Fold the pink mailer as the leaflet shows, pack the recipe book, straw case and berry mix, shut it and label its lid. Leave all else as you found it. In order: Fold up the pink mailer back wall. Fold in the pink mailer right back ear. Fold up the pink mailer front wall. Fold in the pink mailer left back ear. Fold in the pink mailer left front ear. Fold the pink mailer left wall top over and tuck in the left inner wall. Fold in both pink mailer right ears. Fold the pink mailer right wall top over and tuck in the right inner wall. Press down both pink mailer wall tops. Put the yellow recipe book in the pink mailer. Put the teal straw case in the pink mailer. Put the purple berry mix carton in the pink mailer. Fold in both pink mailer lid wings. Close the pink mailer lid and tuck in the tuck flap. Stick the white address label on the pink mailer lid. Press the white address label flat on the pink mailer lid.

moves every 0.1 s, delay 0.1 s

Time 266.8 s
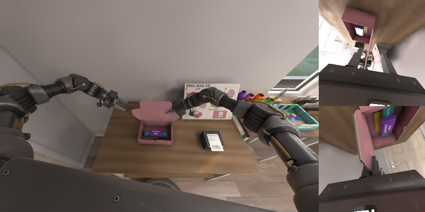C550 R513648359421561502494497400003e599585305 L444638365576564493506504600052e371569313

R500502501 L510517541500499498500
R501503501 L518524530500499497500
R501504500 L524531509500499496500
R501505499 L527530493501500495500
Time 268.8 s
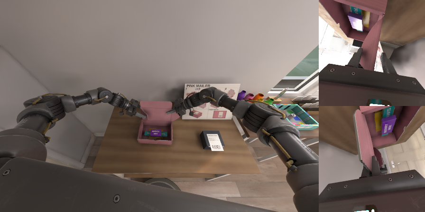C550 R513648360421561503494497400003e599586306 L477652360581559493506503600052e385586319

L501500501500500500460
L501500501500500500460
R500505499 L500500501500499500460
L500501502500499500468
hold
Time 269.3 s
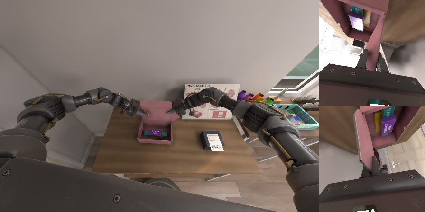C550 R513648360421561503494497400003e599586305 L477652360581559494506503600018e384586319

hold
hold
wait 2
R501503500500501500540
R504499500500501500540 L500502500
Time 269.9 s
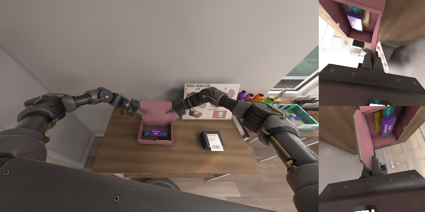C550 R513648359421561502495497400003e599585306 L477652361581559493506503600007e385586319

R521491500500501499540e518489497 L500503500
R541481500500501498540 L500504500
R554475500499501498533 L500505500
R555476500499500498500
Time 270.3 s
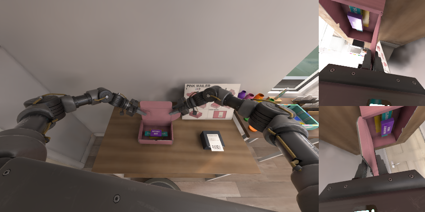C550 R521645359422563503494497400034e605582304 L478652360581558494506503600007e385586318

R555484505
R553494513
R537505530
R517511546e453486529
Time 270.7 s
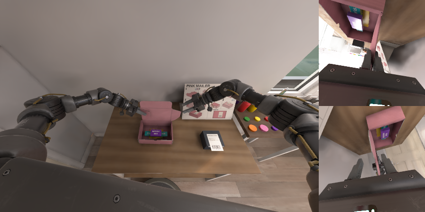C550 R542638361423564503493496400052e615574301 L477652361581558494506503600007e385586319

R493520541500500503500
R478526524501500505500
R471528500501501507500
R473523483500501506500
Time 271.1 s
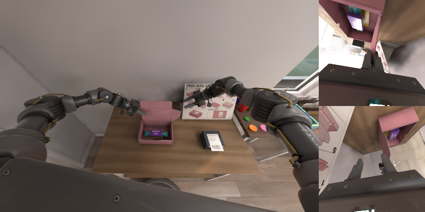C550 R544644374421561502494496400052e598574310 L478652360581558493506503600007e385586318

R480513471500501504500
R483505464
R481499464
R474498467
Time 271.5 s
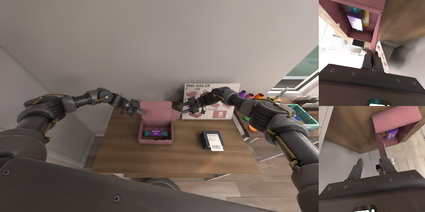C550 R535650365417556504493496400052e605583304 L477652360582557494506503600007e384586318

R466499478
R461499490
R462500504
R467500514
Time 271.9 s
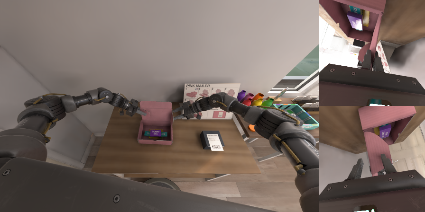C550 R523650356418556504493496400052e608588300 L477652360581558493507503600007e385586319

R480501514
hold
hold
hold
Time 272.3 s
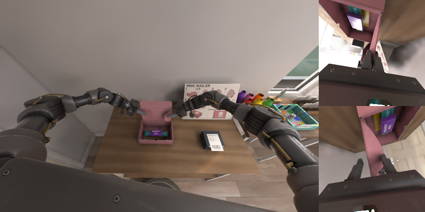C550 R515650359417556503494496400053e600588304 L478652361582558494506503600007e385586318

hold
hold
R500501500502500500460 L499504498501500502500
R500501498504500500460 L499504496504500502500
